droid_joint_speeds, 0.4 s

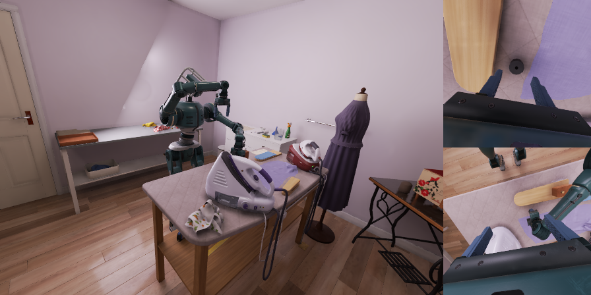R joints 133 6 -101 73 -48 97 -114, 416 22 1305, 0 0 -100, 0 100 0, 110. L joints 69 18 -73 70 67 -92 -40, 549 97 949, 1 0 -100, 100 2 1, 61. Torso joints 480. Base. Camera 1400 -897 1536, -68 65 -34, 67 74 8

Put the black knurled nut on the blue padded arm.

[0.00, 0.00, 0.00, 0.00, 0.00, 0.00, 0.00, 0.00, -0.13, -0.01, -0.04, -0.10, -0.08, 0.16, -0.07, 0.51, 0.000, 0.000, 0.000, 0.000]
